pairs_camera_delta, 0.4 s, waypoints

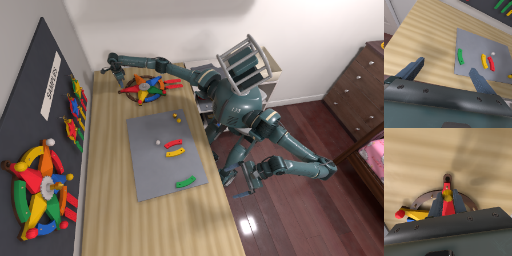R -497 -303 1446, -4 59 81, -54 -69 48, 24. L 174 240 908, -79 44 42, -23 -86 46, 110. Base. Camera 1077, 5 -59 -81

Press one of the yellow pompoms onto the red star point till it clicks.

R: position x=-2 y=+6 z=+7 rotation rx=+0.3 ry=-0.3 rz=+0.1 grip=-24 | L: position x=+0 y=+0 z=+0 rotation rx=+0.3 ry=+0.6 rz=-0.1 | base forward=+0 left=+0 turn_left=+0.0
